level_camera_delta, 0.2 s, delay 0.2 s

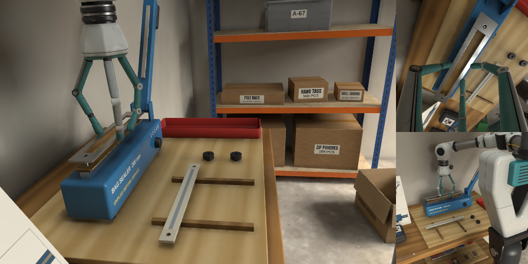R -174 219 591, 0 100 -1, 99 0 -17, 51, tips 0 -36 199, 25 16 199, -25 16 198. Base. Camera 349, -2 36 93, 100 6 0

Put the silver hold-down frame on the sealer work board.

R502488500500500500485t500511498i500492499m500492499 B500500500
